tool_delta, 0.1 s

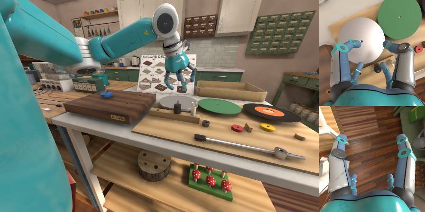R 529 10 -129, 43 87 24, 25 14 -96, 126, tips 0 -73 123, 72 0 123, 0 72 123, -72 0 123. L 91 87 432, 35 86 36, 93 -36 -2, 67, tips 0 40 123, 40 0 123, 0 -40 123, -40 0 123. Base. Head 47 23. Camera 225, 0 39 92, 100 0 0

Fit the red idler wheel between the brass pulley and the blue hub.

R500500500i500500500m500500500r500500500 L466539507495492498501t500500500i500500500m500500500r500500500 B500500500 E499500
